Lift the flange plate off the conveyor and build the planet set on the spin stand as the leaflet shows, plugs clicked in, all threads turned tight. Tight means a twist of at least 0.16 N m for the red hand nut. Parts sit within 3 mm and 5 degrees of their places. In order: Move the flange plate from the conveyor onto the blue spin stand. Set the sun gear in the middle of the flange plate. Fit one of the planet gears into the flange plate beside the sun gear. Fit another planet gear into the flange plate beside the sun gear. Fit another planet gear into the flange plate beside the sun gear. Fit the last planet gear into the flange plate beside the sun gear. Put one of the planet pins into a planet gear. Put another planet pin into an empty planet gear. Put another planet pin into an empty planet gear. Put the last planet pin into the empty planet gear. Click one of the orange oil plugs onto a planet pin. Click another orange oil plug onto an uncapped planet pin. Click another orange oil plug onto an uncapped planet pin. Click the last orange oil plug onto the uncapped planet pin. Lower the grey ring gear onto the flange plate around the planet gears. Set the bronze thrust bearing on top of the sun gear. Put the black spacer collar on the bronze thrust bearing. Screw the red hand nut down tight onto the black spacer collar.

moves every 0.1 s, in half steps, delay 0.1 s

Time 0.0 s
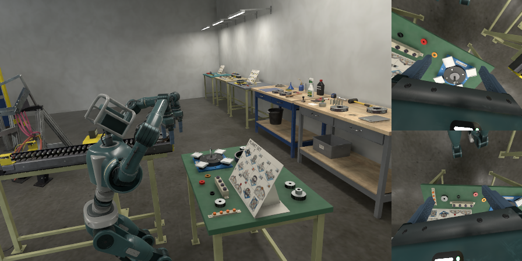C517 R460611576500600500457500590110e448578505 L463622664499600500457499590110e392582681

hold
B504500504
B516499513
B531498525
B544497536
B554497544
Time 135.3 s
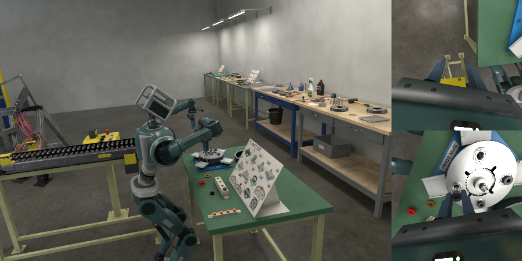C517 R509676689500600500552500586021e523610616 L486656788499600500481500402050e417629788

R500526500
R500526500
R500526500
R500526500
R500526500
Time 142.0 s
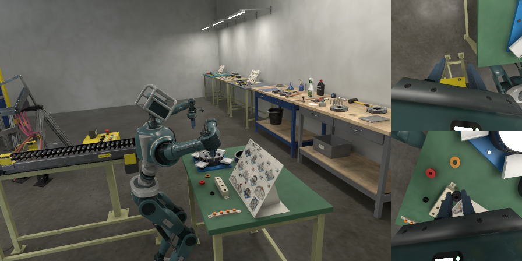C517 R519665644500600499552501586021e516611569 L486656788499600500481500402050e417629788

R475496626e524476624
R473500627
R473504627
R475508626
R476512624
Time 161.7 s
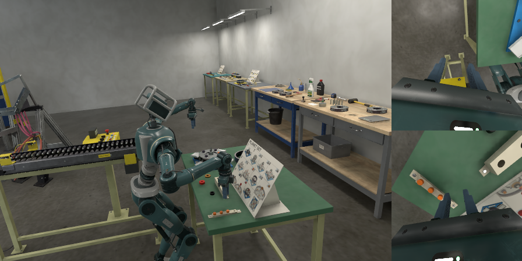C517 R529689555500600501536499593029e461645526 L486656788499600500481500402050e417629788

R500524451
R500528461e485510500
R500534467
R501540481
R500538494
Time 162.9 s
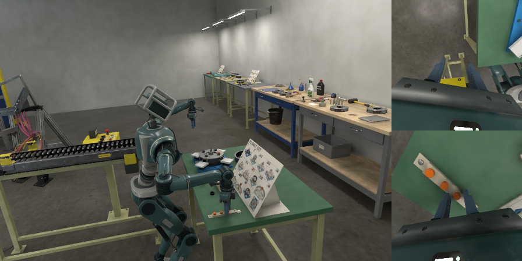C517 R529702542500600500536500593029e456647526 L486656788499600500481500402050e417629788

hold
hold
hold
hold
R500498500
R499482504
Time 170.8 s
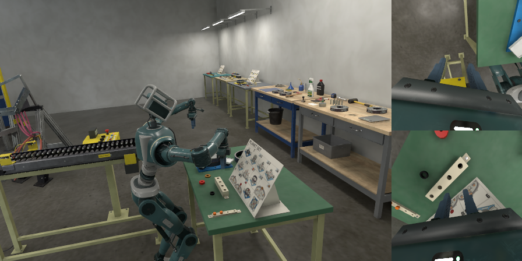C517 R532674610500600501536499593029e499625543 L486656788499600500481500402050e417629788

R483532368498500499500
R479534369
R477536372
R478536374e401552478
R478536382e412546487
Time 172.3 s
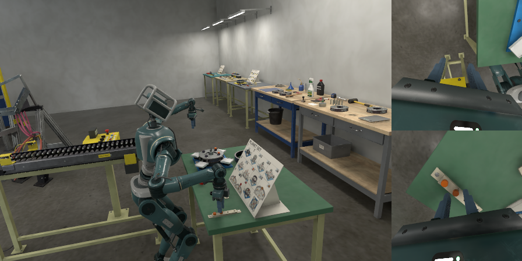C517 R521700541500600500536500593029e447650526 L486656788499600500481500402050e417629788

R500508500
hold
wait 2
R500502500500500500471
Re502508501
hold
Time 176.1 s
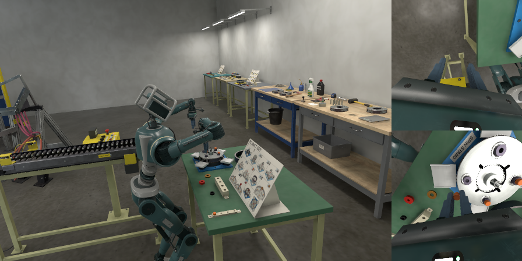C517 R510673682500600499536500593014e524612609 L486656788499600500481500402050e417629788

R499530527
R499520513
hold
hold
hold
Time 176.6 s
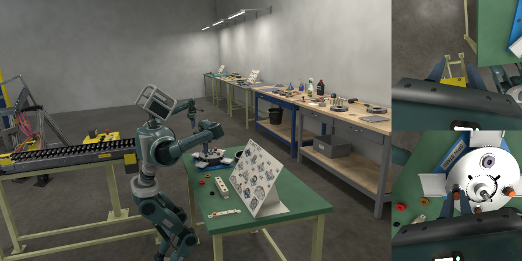C517 R509679689500600500536500593014e524615616 L486656788499600500481500402050e417629788

R501508498
R500516498
R500518498
R500516500
R500514500
hold
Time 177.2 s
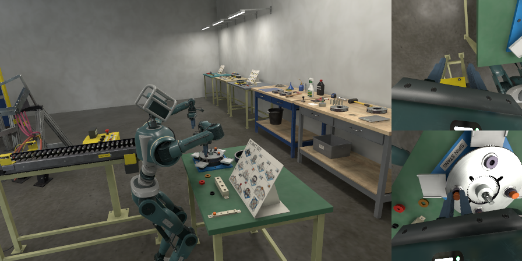C517 R509681689500600500536500593014e524616616 L486656788499600500481500402050e417629788

hold
R501516498
R501526498
R501526498
R501526498499502502500
hold
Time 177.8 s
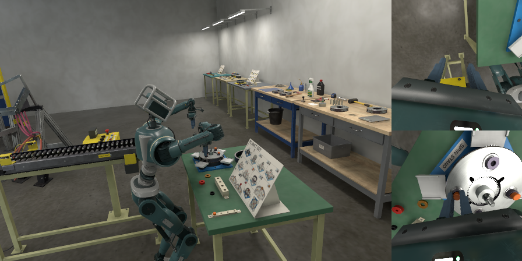C517 R509682689501600501536499593014e525617616 L486656788499600500481500402050e417629788

hold
R501514498
R501502498498500500512
R501500498
hold
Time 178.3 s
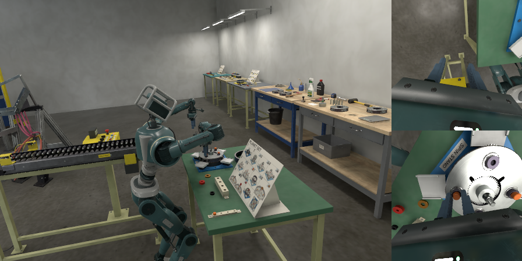C517 R509682689500600500536500593026e525617616 L486656788499600500481500402050e417629788

R500498500
R500496500
R502480500
R502462493
R507460469500500500503
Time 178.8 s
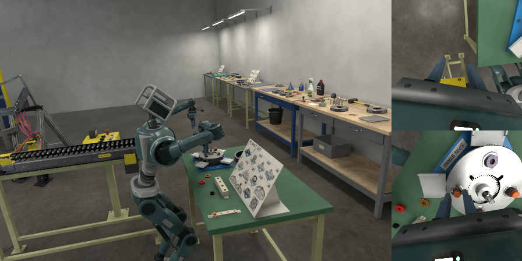C517 R509679688500600500536500593026e524616616 L486656788499600500481500402050e417629788

R511468439e500480436
R519478406e500486403
R524486382e496498379
R525494372e487508369
R524498370e476516366
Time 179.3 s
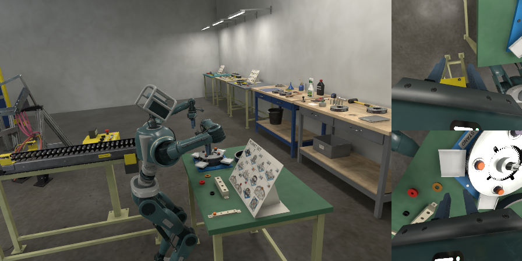C517 R513672666500600501536499593029e524612595 L486656788499600500481500402050e417629788

R524502370e462520367
R523504370
R520506369
R516510368
R511514367
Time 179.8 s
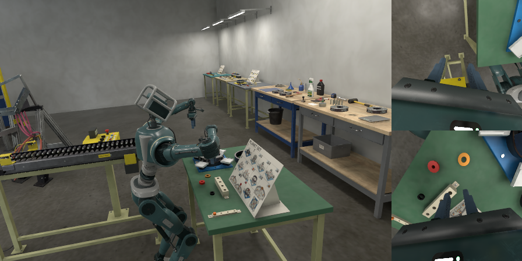C517 R519673631500600501536499593029e512619559 L486656788499600500481500402050e417629788

R507518366
R503520367498500499500
R499522368
R493524368
R491526368e378556457
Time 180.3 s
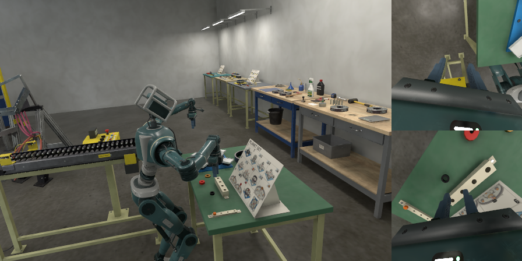C517 R519679592500600501536499593029e477637530 L486656788499600500481500402050e417629788

R487530369e381556471
R484532372
R482534373
R484536380e409502499
R489532400e432484501
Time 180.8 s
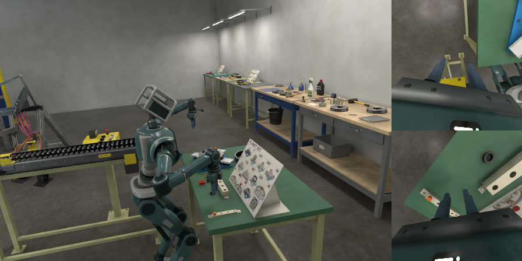C517 R515687561500600501536499593029e453647526 L486656788499600500481500402050e417629788

R490526420
R492524438
R493524450
R496528460
R496534468
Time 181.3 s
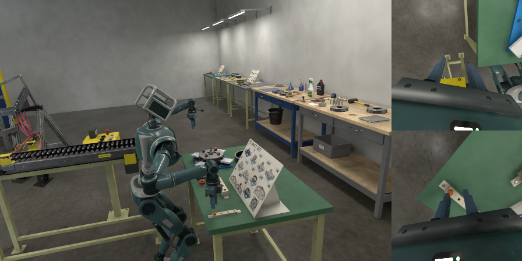C517 R512694543500600501536499593029e440645526 L486656788499600500481500402050e417629788

R497540480e492506502
R500538492e496508501
R502524500
hold
hold
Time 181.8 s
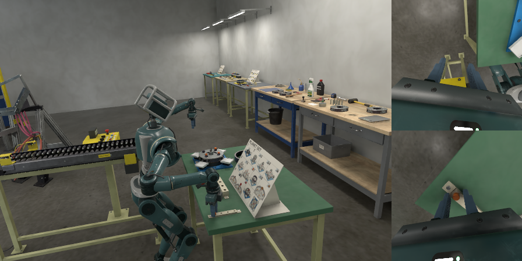C517 R512702539500600500536500593030e438646527 L486656788499600500481500402050e417629788

hold
R500504500
R501504498500500500470
hold
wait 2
R500504500
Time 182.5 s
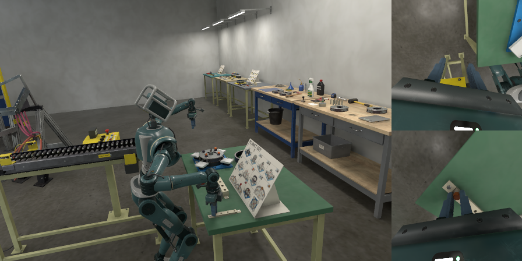C517 R512702539500600500536500593015e438646527 L486656788499600500481500402050e417629788

hold
R500502500
R499486504
R500466515
R498450542
R495444569e518502497
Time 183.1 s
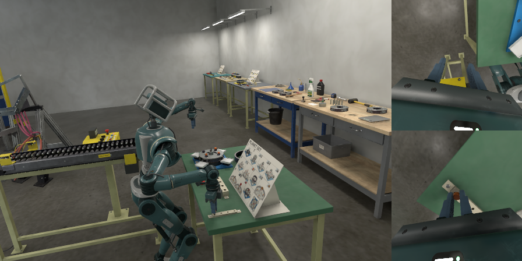C517 R512697541500600500536500593014e438646527 L486656788499600500481500402050e417629788

R495444592e536502497
R497444608e550494493
R494448615e571488496
R493450619
R493452619
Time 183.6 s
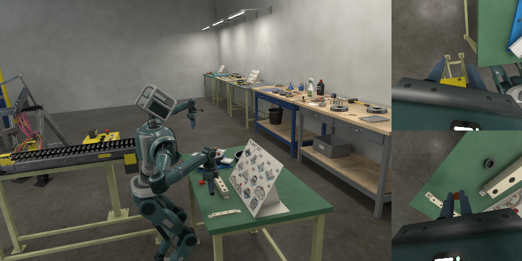C517 R511682568501600499536500593014e449644526 L486656788499600500481500402050e417629788

R496454621
R496458621
R494460623
R495464625e631448559
R493468626
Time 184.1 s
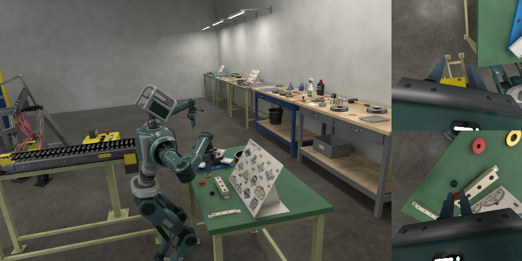C517 R509670604500600499536501593014e488632535 L486656788499600500481500402050e417629788

R493472628
R494480630
R494484631e594452618
R494488631e577454625
R494494631502500501500e562460629
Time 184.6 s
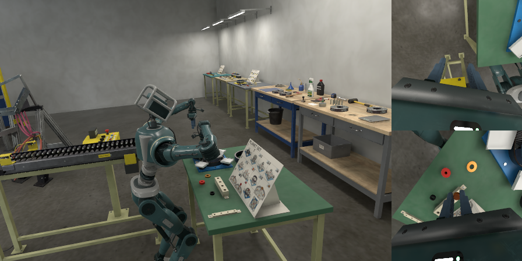C517 R508664638500600499536501593014e516618565 L486656788499600500481500402050e417629788

R494500631
R494506631
R493512634
R494516631
R494518630
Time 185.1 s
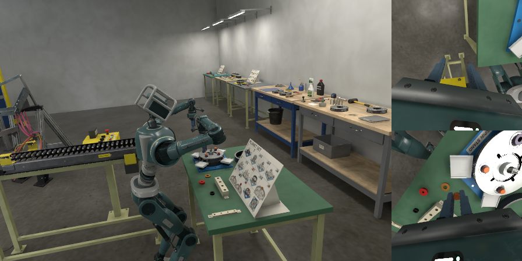C517 R506666670500600499536501593014e524614594 L486656788499600500481500402050e417629788

R495522627e491504620
R496524621e483506612
R495522602e480508592
R496520582
R499522568
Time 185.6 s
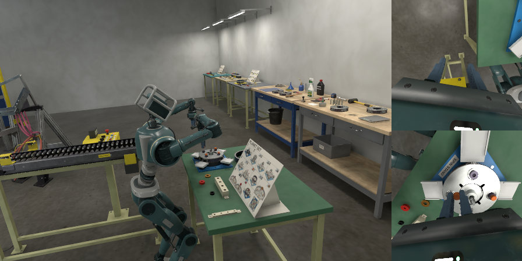C517 R505671700500600499536501593014e522615625 L486656788499600500481500402050e417629788

R501526560502500501500
R501530543
R499532527
R499522513
hold
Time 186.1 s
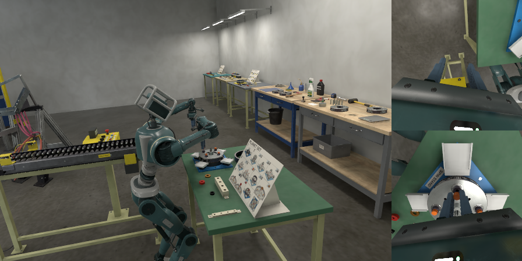C517 R505678712500600500536500593014e518620638 L486656788499600500481500402050e417629788

hold
hold
R502508500
R502516500
R501518498
R501516498
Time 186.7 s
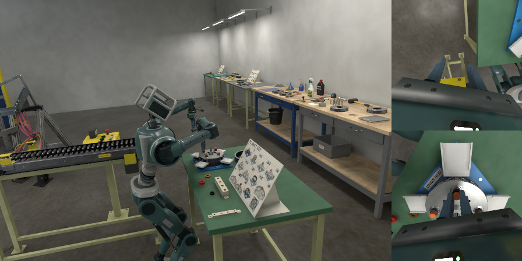C517 R505680712500600500536500593014e518621638 L486656788499600500481500402050e417629788

R502512500
hold
hold
R502516500
R502524500
R502524500
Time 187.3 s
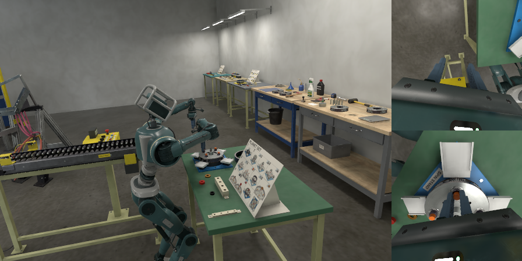C517 R505682712500600501536500593014e519622638 L486656788499600500481500402050e417629788

hold
hold
R504512499
R504504499498500500512
R504502499
R502500500
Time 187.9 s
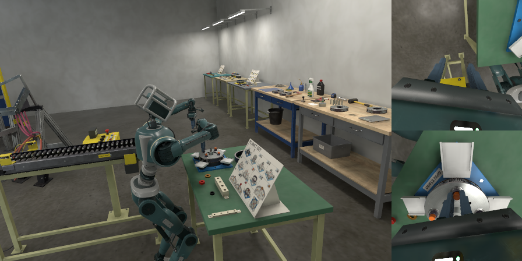C517 R505682712500600500536500593021e519622638 L486656788499600500481500402050e417629788

hold
R498494500
R500472500
R506448499500504500508 L503502497500500500484
R525434492503518503500 L521508484499496496500
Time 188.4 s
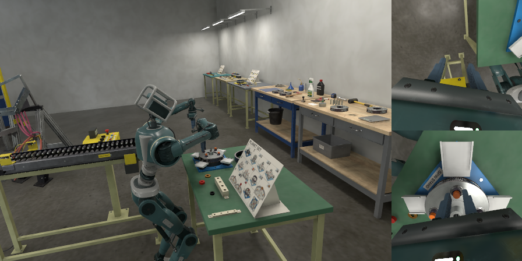C517 R505680712500600500536500593026e518621638 L486656788499600500481500402050e417629788

R546434484504534507500 L546516470499492494500
R569450478504552509500 L574522452499486490500
R582468475507564511500 L594530439498482486500
R590482473509568510500 L600532433498482486500
R594492474510570508500 L606534430498480484500
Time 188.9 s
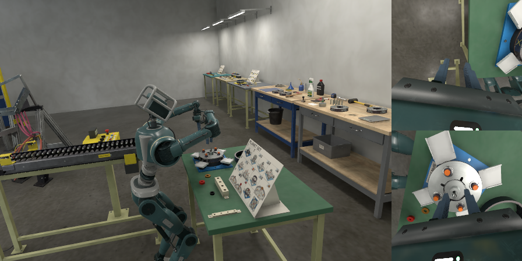C517 R521665706494600507572500569034e522616627 L504662776507600500493500400034e431629787

R596498473510570506500 L608534429498480484500
R598498473512572505500 L608534431500480484500e579498471
R596500473513572503500 L608534431502480483500
R598504473513570503500e507500463 L608532431502480483500
R600508472515570500500e508502467 L608534431502480483500
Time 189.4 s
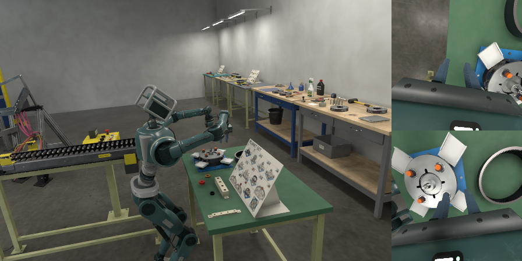C517 R545664700497598520599500515034e525618617 L530670759520598502509500400034e448629780

R600510472514572497500e508508473 L609536433502478483500
R600514470513572495500e505508478 L608536431504478483500
R600516470513570495500e503504487 L605534434504480484500
R601518468511570493500e501504496 L598532440504482484500
R599524468510568491500e504512507 L586534447505484486500
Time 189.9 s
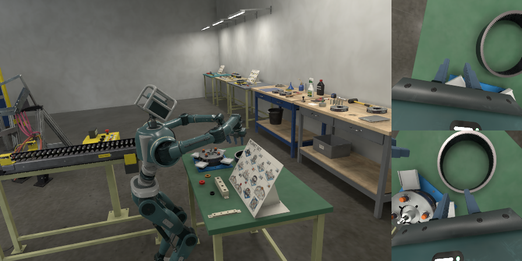C517 R575668690519594528583500445034e526620611 L562680739533594510530500405034e475633759

R588534473508562492500 L568534458505488488500
R573542477506552492500 L552530470504490491500
R551546483502538493500 L538532480502492493500
R534546489502526493500 L527536485503494495500
R525550492501518496500 L515542492
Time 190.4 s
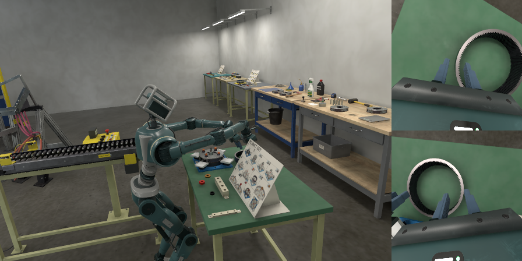C517 R594676684536591521550500414034e527624614 L576688730539591516539500408034e484637746

R519550493500512498500 L506542499
R510552498500508498500 L500528500
R504552501
R502552500 L500500500
R502546500
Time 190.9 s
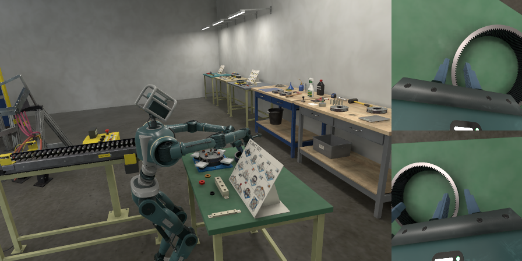C517 R598690683540590517540500409034e527631617 L578696728540590518540500409034e485641743

R500528500
hold
hold
hold
R503500503 L500496506
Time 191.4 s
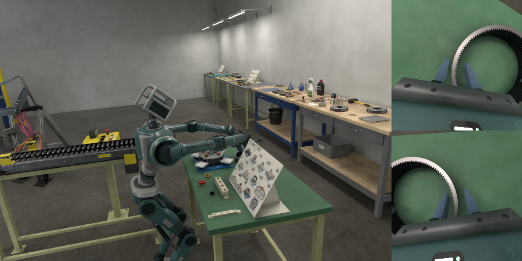C517 R598697682540590517541499409034e527635618 L578696728540590518540500409034e485641743

R504500507 L499494513
L501494510
hold
hold
R500500500500500500466 L500500500500500500466
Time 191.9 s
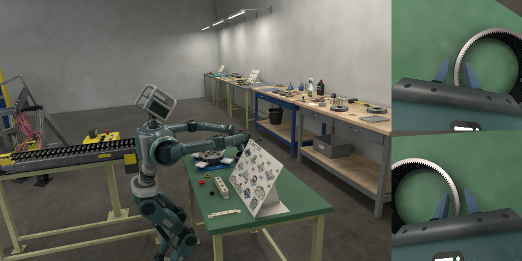C517 R599696683540590517541499409034e527635619 L578695730540590518540500409034e484641743

hold
hold
hold
hold
hold
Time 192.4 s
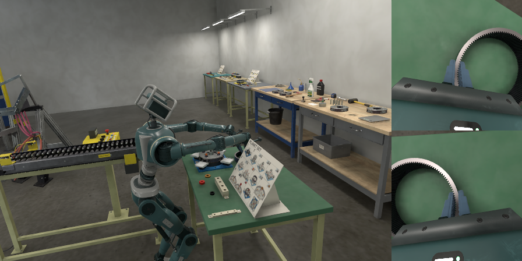C517 R599696684540590517541499409009e527635619 L578695730540590518540500408010e484641743

R500496498 L500496500
R500474498 L500474500
R500446498 L498446500
R496412499 L496414501
R487394497 L488396501
R481394499 L480394501
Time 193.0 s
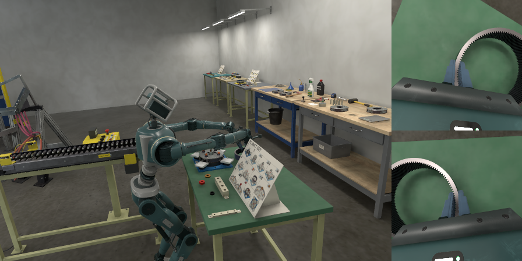C517 R599688683540590517541499409009e527631618 L578687730539590518540500408009e484636744

R473400499 L471400501
R458410496 L458412498
R445418495 L446418497
R428434494 L429434496
R418450494e490454451 L417450497
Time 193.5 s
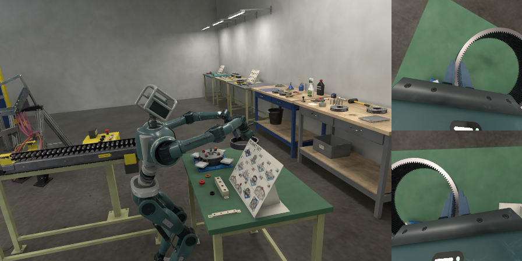C517 R588663683540590516540499408009e525614609 L567662729540590518540501408009e477623754

R410464494e488458454 L410464496
R407470493e487464458 L408470495
R407476493e487470464 L406476495
R407480493e488474468 L406480495
R405484493e487474474 L406482495498500500500
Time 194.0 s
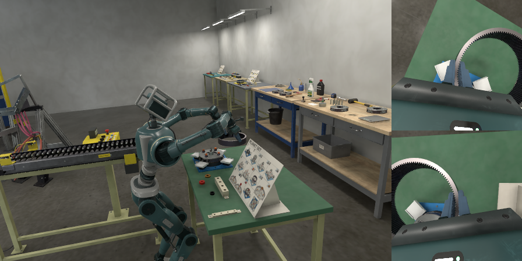C517 R566657682540590517540499408009e522607601 L546656728540590518540501408009e467620766

R405486493 L406486495
R405492493 L403492494
R407498493 L403498494
R414516493 L412514494
R424534495 L420532496
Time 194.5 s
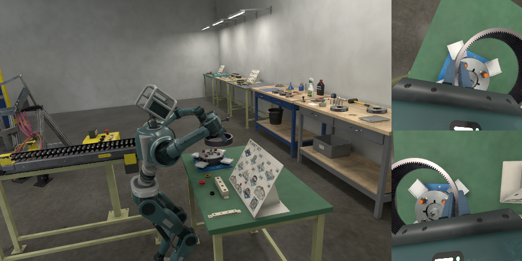C517 R539656680540590517540500408009e519600596 L518655727540590518540500408009e451621777

R447552495 L446550497
R470562497e507514513 L468562498
R489558497e509518512 L485558500
R496544499e508518508 L494544500
R498522499501500498500e505510505 L496522499
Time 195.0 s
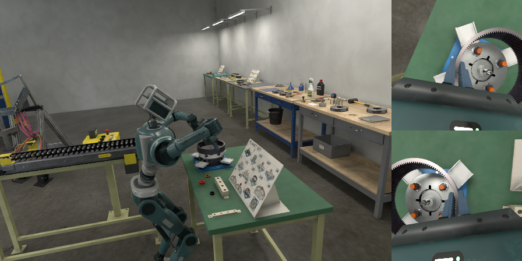C517 R529670680540590517540500409009e521603598 L509669726540590518540500409009e448627780

R500504498e500502502
Re498498500
hold
R500496500 L496494501
R500504498 L496504499
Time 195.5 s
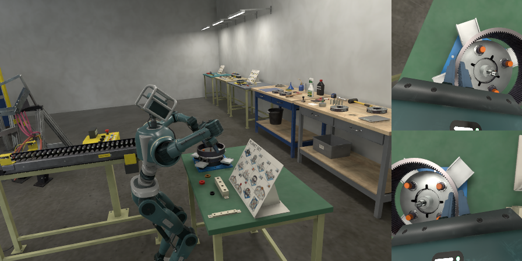C517 R529674680540590517541500409009e521605599 L509673726540590518540500409009e448628781

R498514499 L494514500
R498522499 L496520499
R500522498 L496522499e497506503
R500522498 L496522499e497508503
R500522498 L496522499e497508503
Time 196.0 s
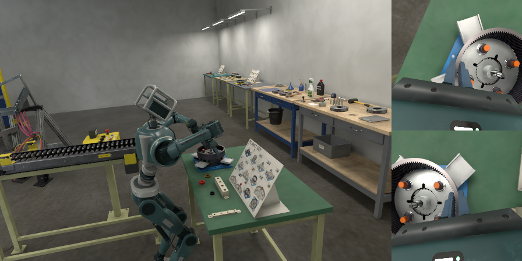C517 R529680680540590517541500409009e523608601 L508679726540590518541500409009e448631781

R500524498 L496522501
R501520498 L498520499
R501510498 L498510499
hold
hold
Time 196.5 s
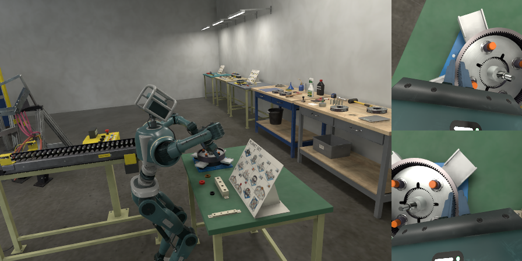C517 R529684680541590518541500409009e523610601 L508683726541589519541500409009e448632781

R500496500 L500496500500500500500
hold
hold
hold
R498494499500500500500 L498494499500500500500
hold
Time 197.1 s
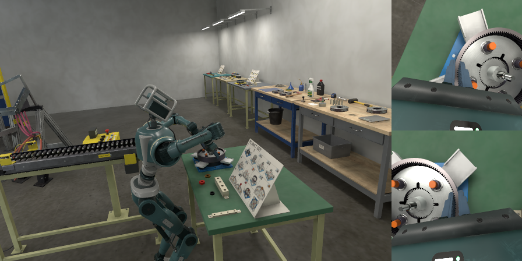C517 R529684680540590518541500409009e523610601 L508683726540590519541501409009e448633781

hold
hold
R500500500500500500510 L500500500500500498510
R500500500500500500508 L500500500500500500508
R498502499500500500500
L500500500500500500500
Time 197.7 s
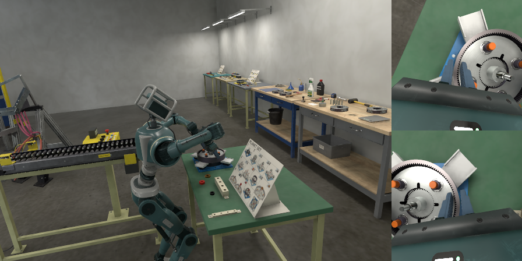C517 R529684680540590518541500409017e523610601 L508683726540590519541501409017e448632781

R500498500 L500498500
R500488500 L498488500
R502476500502502500500 L498476500498502500500
R501458498 L500458500
R500446498500500500500 L500446500
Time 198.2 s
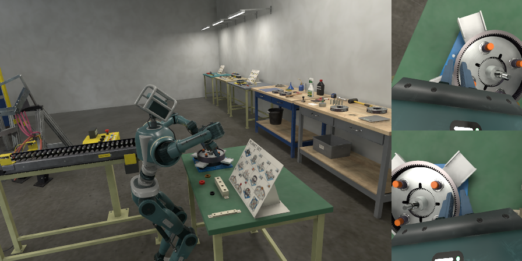C517 R529681680540590518540500408017e523609600 L508680726541590518540500408017e447631781

R500450500 L500450500
R500464500 L500464500
R500482500 L500482500
hold
hold
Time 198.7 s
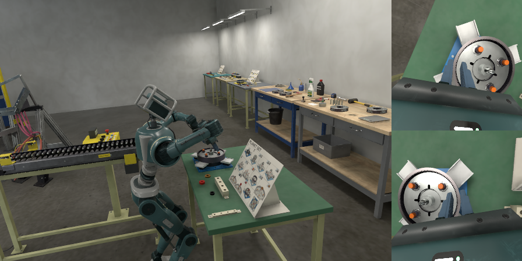C517 R529671680540590518540500408017e521604598 L508669726540590517540500408017e447627781

hold
B495500503
B483500512
B468499524
B455498534
B447498539
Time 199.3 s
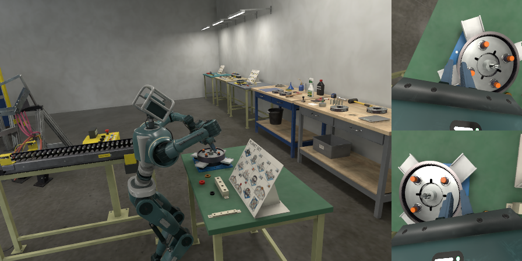C517 R522671681539590519543500410017e516604599 L499670727539590519543500410017e436627779

B445498540
B451498536
B462499529
B476500518
hold
